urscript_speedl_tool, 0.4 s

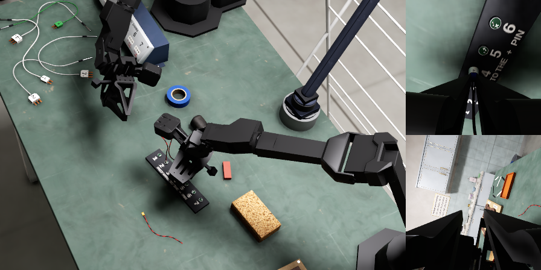R -58 1046 768, 29 1 -96, -31 95 -8, 20. L 76 1186 713, -23 96 15, -55 0 -84, 5. Camera 1227, 9 82 57, 99 -10 0

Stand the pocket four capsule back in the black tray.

speedl(in_tool([0.000, 0.000, 0.000, 0.00, 0.00, 0.00]), a=5) # right
rq_move(179) # right
speedl(in_tool([-0.002, 0.001, 0.007, -0.01, 0.00, 0.05]), a=5) # left
rq_move(255) # left
